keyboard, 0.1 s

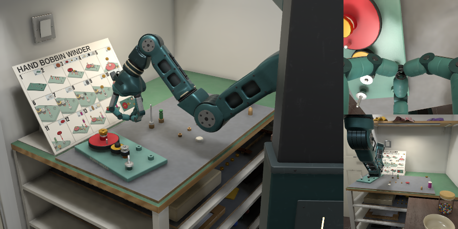R -135 560 1229, 0 100 0, 99 0 13, 9, tips 0 -13 136, 11 6 136, -11 6 136. Base. Camera 664, -1 40 91, 100 2 0

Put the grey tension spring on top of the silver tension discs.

> a3 f1 s22 q2 x9
